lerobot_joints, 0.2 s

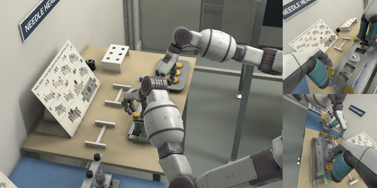R joints 48 41 -28 90 77 -81 -45, 707 -274 139, 2 -1 -100, 37 93 0, 38, tips 21 29 153, 34 87 155, 9 88 155. L joints 55 16 -47 95 22 -84 37, 747 -43 137, 0 -1 -100, -98 21 0, 38, tips 22 -29 153, 34 -87 155, 9 -87 155. Torso joints 554. Base. Camera 117 1130 1349, 35 -68 -64, -90 -44 -3
{"right_j1.pos": 48.5, "right_j2.pos": 41.5, "right_j3.pos": -27.6, "right_j4.pos": 90.0, "right_j5.pos": 77.2, "right_j6.pos": -80.7, "right_j7.pos": -45.1, "right_grip.pos": 32, "right_thumb_x.pos": 21.2, "right_thumb_y.pos": 28.8, "right_thumb_z.pos": 153.3, "right_index_x.pos": 33.6, "right_index_y.pos": 86.9, "right_index_z.pos": 155.0, "right_middle_x.pos": 9.3, "right_middle_y.pos": 87.6, "right_middle_z.pos": 154.7, "left_j1.pos": 55.3, "left_j2.pos": 15.8, "left_j3.pos": -47.0, "left_j4.pos": 95.0, "left_j5.pos": 22.3, "left_j6.pos": -83.9, "left_j7.pos": 36.6, "left_grip.pos": 32, "left_thumb_x.pos": 21.7, "left_thumb_y.pos": -28.6, "left_thumb_z.pos": 153.1, "left_index_x.pos": 33.5, "left_index_y.pos": -87.3, "left_index_z.pos": 154.9, "left_middle_x.pos": 9.3, "left_middle_y.pos": -86.9, "left_middle_z.pos": 154.6, "t1.pos": 554.3, "forward.pos": 0.0, "left.pos": 0.0, "turn_left.pos": 0.0}

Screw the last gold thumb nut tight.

{"right_j1.pos": 50.4, "right_j2.pos": 40.5, "right_j3.pos": -28.6, "right_j4.pos": 86.7, "right_j5.pos": 80.8, "right_j6.pos": -84.3, "right_j7.pos": -53.0, "right_grip.pos": 18, "right_thumb_x.pos": 21.2, "right_thumb_y.pos": 38.7, "right_thumb_z.pos": 153.3, "right_index_x.pos": 33.6, "right_index_y.pos": 77.0, "right_index_z.pos": 155.0, "right_middle_x.pos": 9.3, "right_middle_y.pos": 78.8, "right_middle_z.pos": 154.8, "left_j1.pos": 54.9, "left_j2.pos": 14.2, "left_j3.pos": -47.3, "left_j4.pos": 95.1, "left_j5.pos": 17.0, "left_j6.pos": -87.9, "left_j7.pos": 43.0, "left_grip.pos": 17, "left_thumb_x.pos": 21.7, "left_thumb_y.pos": -39.5, "left_thumb_z.pos": 153.1, "left_index_x.pos": 33.5, "left_index_y.pos": -77.4, "left_index_z.pos": 155.0, "left_middle_x.pos": 9.3, "left_middle_y.pos": -78.1, "left_middle_z.pos": 154.6, "t1.pos": 554.3, "forward.pos": 0.1, "left.pos": -0.1, "turn_left.pos": 0.0}
